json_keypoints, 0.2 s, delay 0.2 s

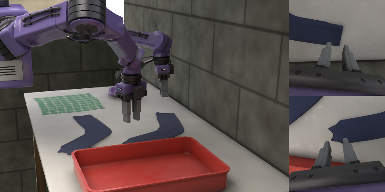R 438 -230 96, 0 0 -100, 93 37 0, 31. L 657 26 97, 9 -3 -100, 24 97 0, 28. Base. Camera 38 -1510 550, 32 91 -27, 95 -33 1
{"right": {"points": [437.9, -229.1, 216.0, 414.0, -238.9, 96.1, 461.0, -220.3, 95.9]}, "left": {"points": [646.0, 28.7, 216.7, 662.9, 49.0, 97.1, 651.2, 2.2, 97.3]}, "base": [0.0, 0.0, 0.000]}

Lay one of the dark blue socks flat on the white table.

{"right": {"points": [441.5, -229.1, 146.3, 417.7, -238.7, 26.3, 464.9, -220.4, 26.2]}, "left": {"points": [648.6, 26.0, 147.3, 666.6, 46.5, 28.0, 654.7, -0.2, 27.8]}}
